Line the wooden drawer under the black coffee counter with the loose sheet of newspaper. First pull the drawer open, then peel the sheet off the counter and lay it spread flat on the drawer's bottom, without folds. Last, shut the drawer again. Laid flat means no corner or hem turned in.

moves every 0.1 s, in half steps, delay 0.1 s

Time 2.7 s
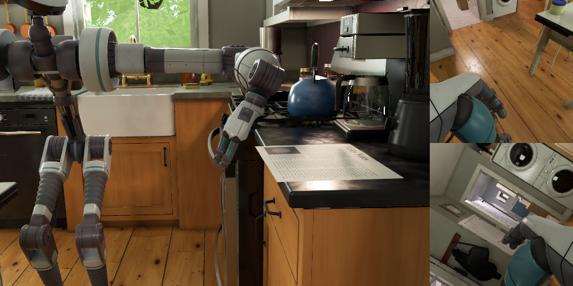C513 R329511500593494464463498407119t521486652i530630654m506630655e218583607 L505578557474586544535465587029t522467653i530418655m506418655e522513666

L500540448501548480500
L501536453500548479500
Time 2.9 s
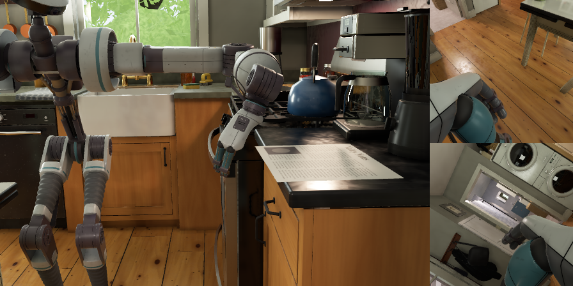C513 R329511500593494464463498407119t521486652i530630654m506630655e218583607 L506582552485586548544462581029t522467653i530418655m506418655e522512659

L503534460501548477500
L503532463501546477500
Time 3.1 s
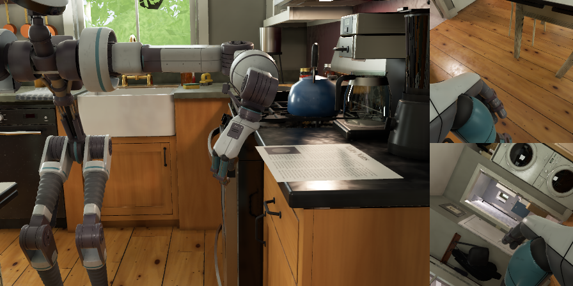C513 R329511500593494464463498407119t521486652i530630654m506630655e218583607 L507587547505587550557457569028t522467653i530418655m506418655e520510645

L503528466500546476500
L503524469501546474500
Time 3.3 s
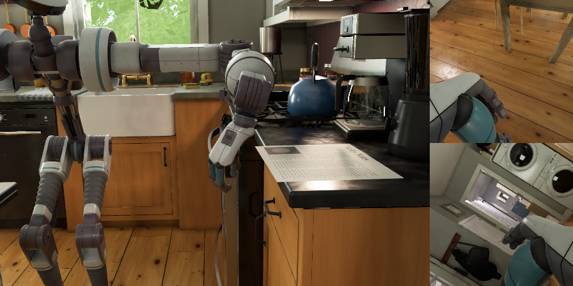C513 R329511500593494464463498407119t521486652i530630654m506630655e218583607 L508589544517586549563453562028t522467653i530418655m506418655e520509642

L502520473501546474500
L504518477501544472500
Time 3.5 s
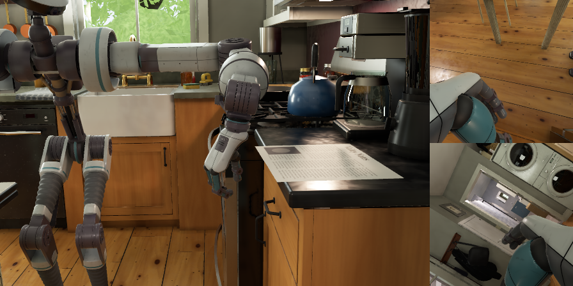C513 R329511500593494464463498407119t521486652i530630654m506630655e218583607 L509592540533583545568446550028t522467653i530418655m506418655e518508635

L506516481501544472500
L505514485501544472500
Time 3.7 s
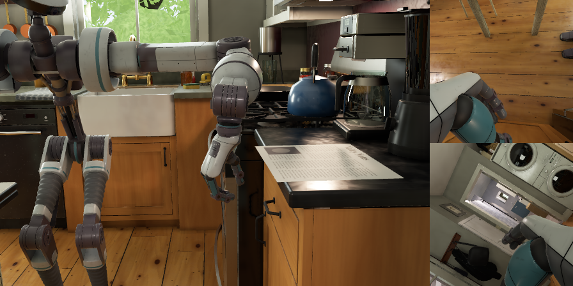C513 R329511500593494464463498407119t521486652i530630654m506630655e218583607 L511593537548579538569439538028t522467653i530418655m506418655e517508631

L505512488501544472500
L506510490502542470500
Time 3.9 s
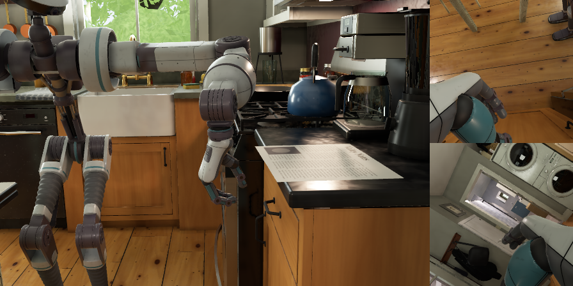C513 R329511500593494464463498407119t521486652i530630654m506630655e218583607 L512595536562573530568431526028t522467653i530418655m506418654e516507628

L508508494502540470500
L508506497501540472500
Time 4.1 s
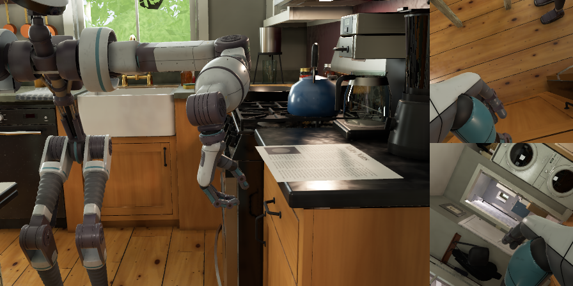C513 R329511500593494464463498407119t521486652i530630654m506630655e218583607 L513595534574565520563424515028t522467653i530418655m506418654e516507626

L507502498502534476500
L506502500501526480500
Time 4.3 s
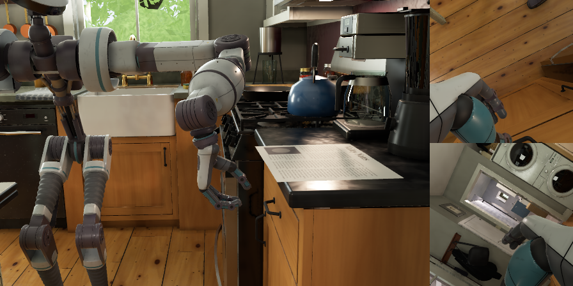C513 R329511500593494464463498407119t521486652i530630654m506630655e218583607 L515595533583555507555416504028t522467653i530418655m506418655e515506626

L503502500500516487500
hold
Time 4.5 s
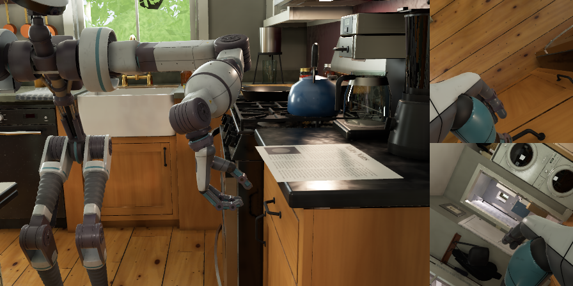C513 R329511500593494464463498407119t521486652i530630654m506630655e218583607 L515596533586550501550414501028t522467653i530418655m506418654e516507626

hold
L514508499
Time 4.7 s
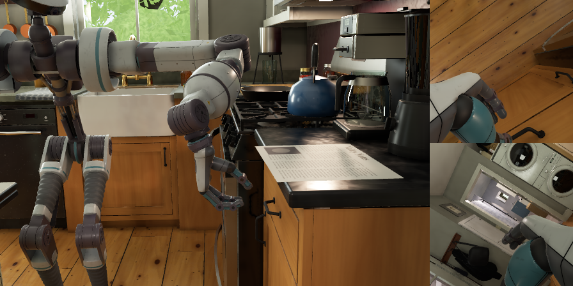C513 R329511500593494464463498407119t521486652i530630654m506630655e218583607 L515596533587550501550413501028t522467653i530418655m506418654e516507626

L531520498
L544528498
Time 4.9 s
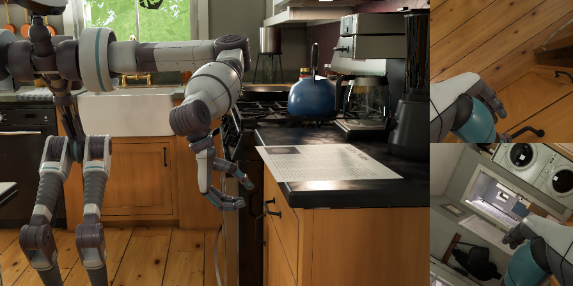C513 R329511500593494464463498407119t521486652i530630654m506630655e218583607 L517597533587550501550413501028t522467653i530418655m506418654e516507626

L549530498
L549530498
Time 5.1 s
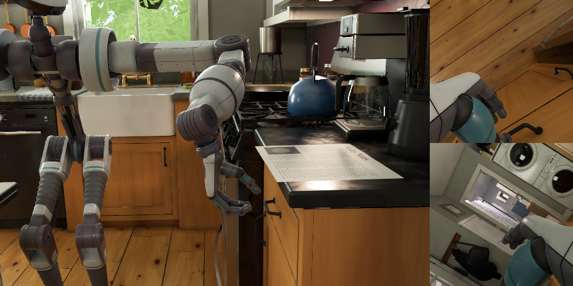C513 R329511500593494464463498407119t521486652i530630654m506630655e218583607 L522600533587550501550413501028t522467653i530418655m506418655e516507626

L545528499500502500500
L535522499
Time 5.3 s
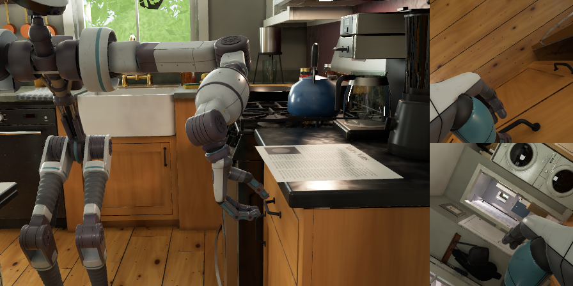C513 R329511500593494464463498407119t521486652i530630654m506630655e218583607 L528603532587550501550413500028t522467653i530418655m506418654e516508626

L527516499
L514508499e502510507
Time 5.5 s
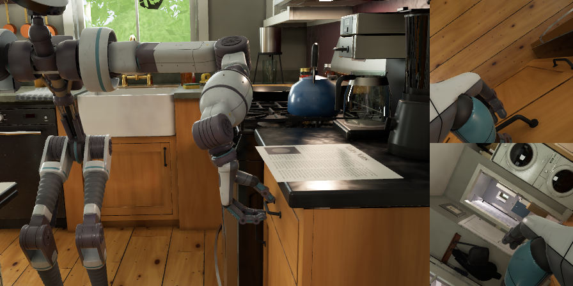C513 R329511500593494464463498407119t521486652i530630654m506630655e218583607 L531605532587550501550413500028t522467653i530418655m506418654e516508626

Le502508507
L502502501
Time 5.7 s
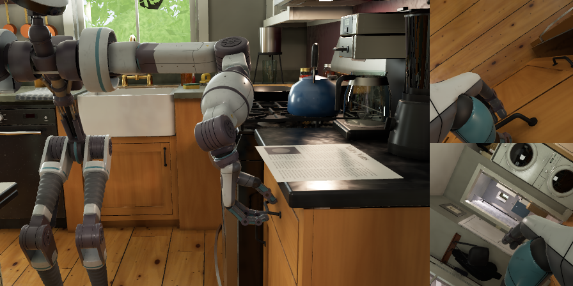C513 R329511500593494464463498407119t521486652i530630654m506630655e218583607 L532606532587550501550413500027t522465653i530418655m506418655e516509626

Lt499499500i500502500m500502500
Lt500496500i500506500m500505500
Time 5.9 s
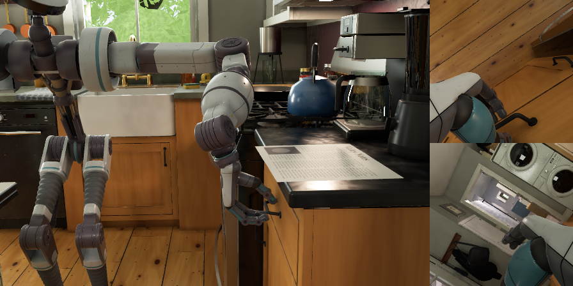C513 R329511500593494464463498407119t521486652i530630654m506630655e218582607 L532606532587550501550413500027t522465653i530418655m506418655e516509627

L503500500t500496500m500505500
Lt500496500i500506500m500505500
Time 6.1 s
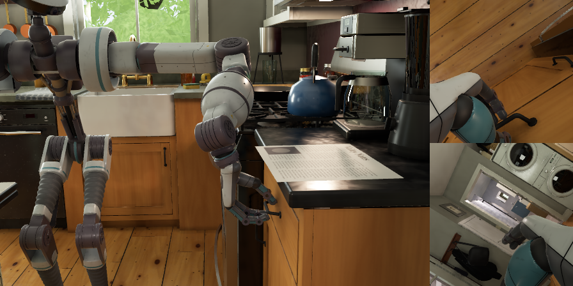C513 R329511500593494464463498407119t521486652i530630654m506630655e218582607 L533606532587550501550413500021t522463653i530421655m506421655e516510627

Lt500496500i500506500m500505500
Li500506500m500505500
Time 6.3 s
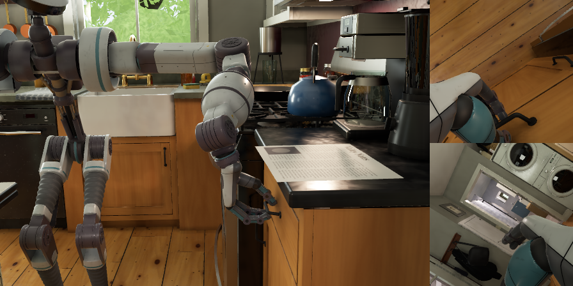C513 R329511500593494464463498407119t521486652i530630654m506630655e218583607 L533606532587550501550413500014t522460653i530426655m506425655e516510627

Lt500496500i500506500m500505500
Lt500496500i500506500m500505500
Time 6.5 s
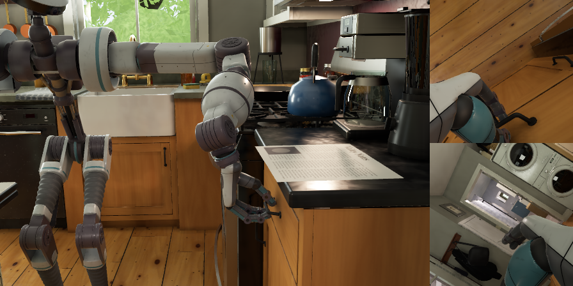C513 R329511500593494464463498407119t521486652i530630654m506630655e218582607 L533606532587550501550413500010t522459653i530429655m506427655e516510627

Lt500496500i500502499m500505500
Lt499496500i500501499m500501500
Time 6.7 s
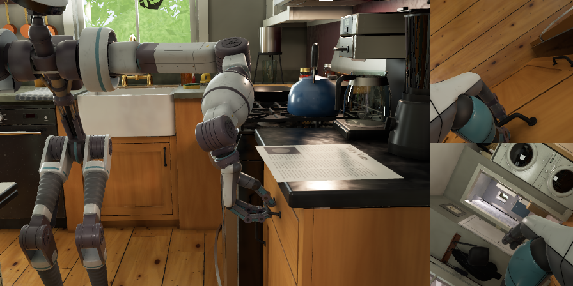C513 R329511500593494464463498407119t521486652i530630654m506630655e218583607 L533606532587550501550413500005t522456653i530431656m506430655e516510627

L497498500t499496500
L480498499t500496500
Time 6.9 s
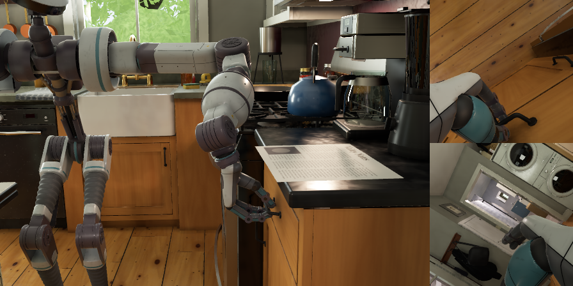C513 R329511500593494464463498407119t521486652i530630654m506630655e218583607 L533606532587550501550413500003t521454653i530430655m506431655e516510627

L460500500t501495499i500504499m500504499
L439500500t502480493i500512496m500508497
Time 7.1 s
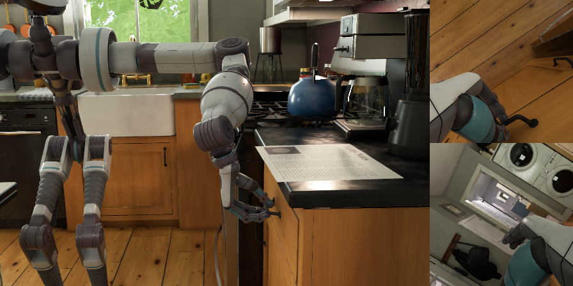C513 R329511500593494464463498407119t521486652i530630654m506630655e218582607 L530606532587550500550413500005t521456654i530430655m506430655e516509626

L421500500t504467486i499519492m501511495
L405500500t505463482i499521490m501511494
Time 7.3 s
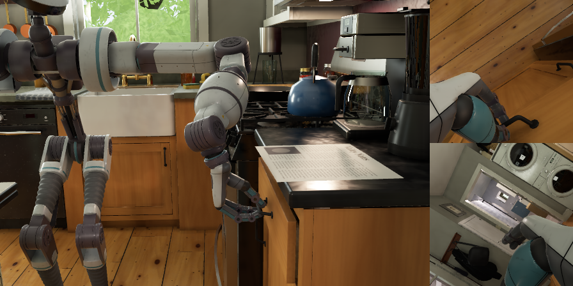C513 R329511500593494464463498407119t521486652i530630654m506630655e218583607 L524606532587550500550413500003t521455654i530432655m506432655e515509625

L397500501t505463483i499522490m501512494e486500464
L392500499e484504463
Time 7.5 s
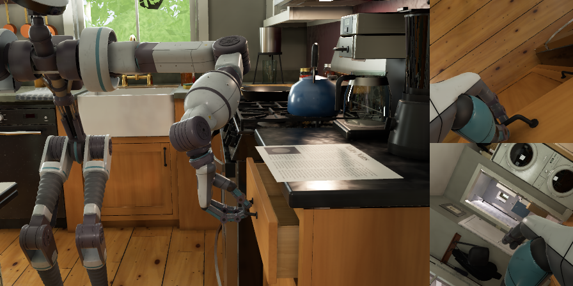C513 R329511500593494464463498407119t521486652i530630654m506630655e218583607 L514606532587550500550413500001t522454653i531432654m506432655e514508623

L391500501t504465484
L388496501t503475488i495521491m500507497
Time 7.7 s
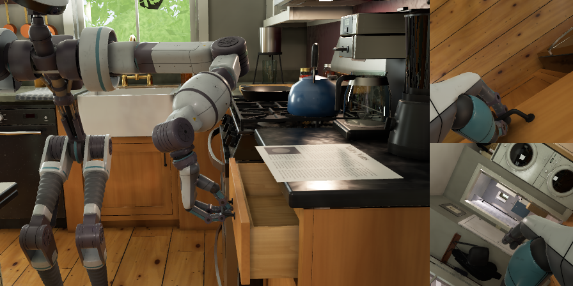C513 R329511500593494464463498407119t521486652i530630654m506630655e219582607 L502607532587550500550413500000t522443650i535435654m507438652e513509619

L391496501i494520491
L389496500e467478437
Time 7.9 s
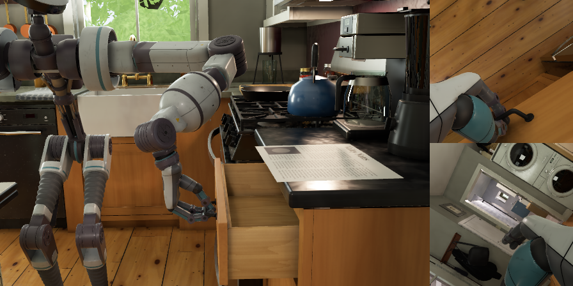C513 R329511500593494464463498407119t521486652i530630654m506630655e219582607 L491607532587550500550413500000t520444650i528433654m506438652e511508614

L389498497500500500500t506475488i503522490m500507496
L389496497
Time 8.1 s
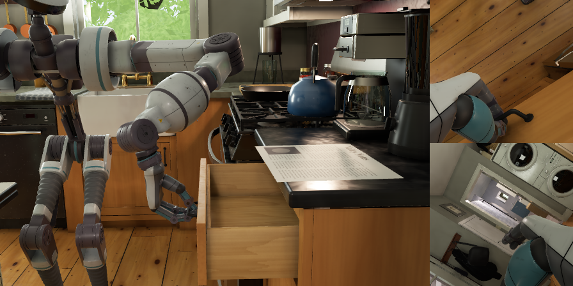C513 R329511500593494464463498407119t521486652i530630654m506630655e219582607 L480607532587550500550413500000t520444650i526433654m506438652e507506608

L391496498
L392496497e457498439
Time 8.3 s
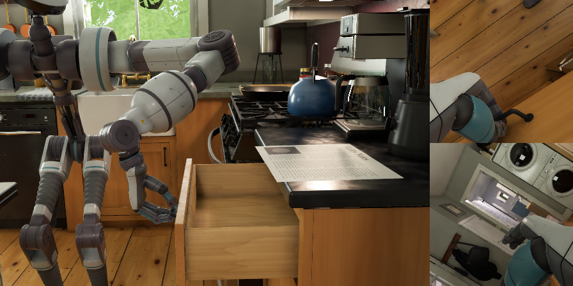C513 R329511500593494464463498407119t521486652i530630654m506630655e219582607 L468607532587549500549413500000t519444650i525433654m505438652e503505600

Re498500499 L395496496e453502438
L405498497e455500442
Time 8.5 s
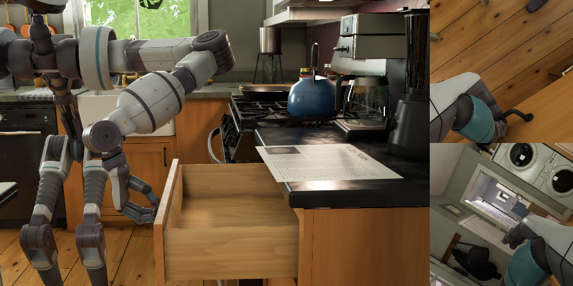C513 R329511500593494464463497407119t521486652i530630654m506630655e219582607 L457606532587550500550413500000t519444650i525433654m505438652e499504594

L418496498e460502452
L436496498e468500464
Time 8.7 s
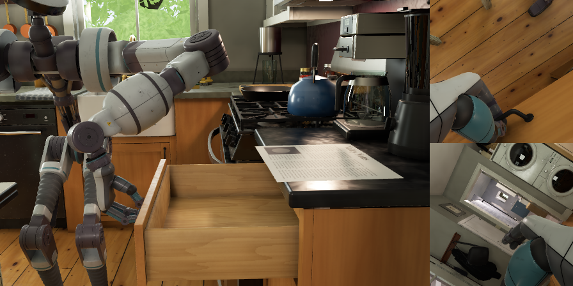C513 R329512500593494464463498407119t521486652i530630654m506630655e218583607 L448607532587549500549413500000t519444650i525433654m505438652e494505587

L453498499
L473498498
